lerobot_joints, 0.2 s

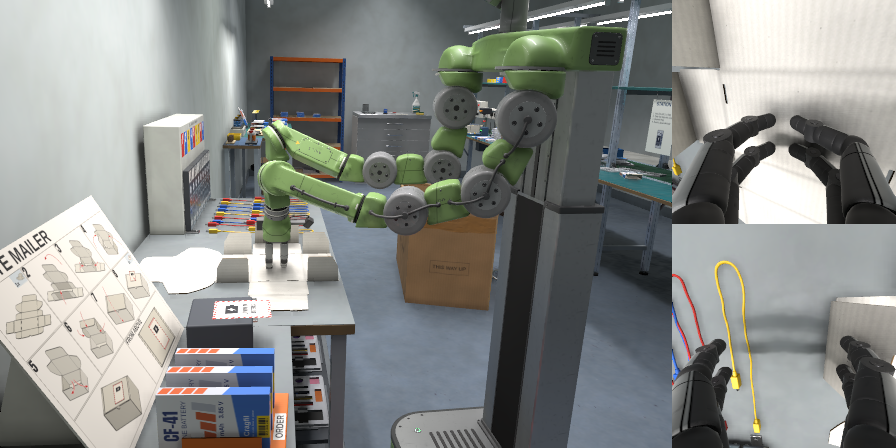R joints 15 8 65 39 118 145 18, 553 -345 60, 0 -8 -100, 5 100 -8, 126, tips 18 -73 147, 18 71 147, -18 72 147, -18 -73 147. L joints -22 22 37 47 159 122 72, 570 -92 18, -1 -38 -93, 5 92 -38, 15, tips 18 14 142, 18 -17 146, -18 -17 145, -18 14 143. Torso joints 623. Base. Camera 638 1260 478, -16 -95 -26, -99 16 3
{"right_j1.pos": 15.3, "right_j2.pos": 7.7, "right_j3.pos": 65.3, "right_j4.pos": 39.4, "right_j5.pos": 118.1, "right_j6.pos": 144.6, "right_j7.pos": 18.3, "right_grip.pos": 100, "right_thumb_x.pos": 18.4, "right_thumb_y.pos": -72.9, "right_thumb_z.pos": 146.7, "right_index_x.pos": 18.4, "right_index_y.pos": 71.4, "right_index_z.pos": 147.0, "right_middle_x.pos": -18.4, "right_middle_y.pos": 71.6, "right_middle_z.pos": 146.9, "right_ring_x.pos": -18.4, "right_ring_y.pos": -72.7, "right_ring_z.pos": 146.8, "left_j1.pos": -21.6, "left_j2.pos": 22.3, "left_j3.pos": 36.9, "left_j4.pos": 47.5, "left_j5.pos": 159.2, "left_j6.pos": 121.6, "left_j7.pos": 71.5, "left_grip.pos": 12, "left_thumb_x.pos": 18.3, "left_thumb_y.pos": 13.6, "left_thumb_z.pos": 142.1, "left_index_x.pos": 18.4, "left_index_y.pos": -17.1, "left_index_z.pos": 145.6, "left_middle_x.pos": -18.4, "left_middle_y.pos": -17.4, "left_middle_z.pos": 145.3, "left_ring_x.pos": -18.4, "left_ring_y.pos": 13.5, "left_ring_z.pos": 143.5, "t1.pos": 623.0, "forward.pos": 0.0, "left.pos": 0.0, "turn_left.pos": 0.0}

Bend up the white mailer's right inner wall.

{"right_j1.pos": 12.7, "right_j2.pos": 6.7, "right_j3.pos": 63.5, "right_j4.pos": 41.5, "right_j5.pos": 118.7, "right_j6.pos": 143.9, "right_j7.pos": 21.4, "right_grip.pos": 100, "right_thumb_x.pos": 18.4, "right_thumb_y.pos": -73.8, "right_thumb_z.pos": 146.7, "right_index_x.pos": 18.4, "right_index_y.pos": 72.3, "right_index_z.pos": 146.7, "right_middle_x.pos": -18.4, "right_middle_y.pos": 73.3, "right_middle_z.pos": 146.3, "right_ring_x.pos": -18.4, "right_ring_y.pos": -73.6, "right_ring_z.pos": 146.7, "left_j1.pos": -21.8, "left_j2.pos": 22.0, "left_j3.pos": 35.9, "left_j4.pos": 47.6, "left_j5.pos": 160.3, "left_j6.pos": 120.1, "left_j7.pos": 72.4, "left_grip.pos": 20, "left_thumb_x.pos": 18.3, "left_thumb_y.pos": 21.0, "left_thumb_z.pos": 145.8, "left_index_x.pos": 18.4, "left_index_y.pos": -20.3, "left_index_z.pos": 145.6, "left_middle_x.pos": -18.4, "left_middle_y.pos": -20.1, "left_middle_z.pos": 145.7, "left_ring_x.pos": -18.4, "left_ring_y.pos": 20.4, "left_ring_z.pos": 146.3, "t1.pos": 622.4, "forward.pos": 0.0, "left.pos": 0.1, "turn_left.pos": 0.0}
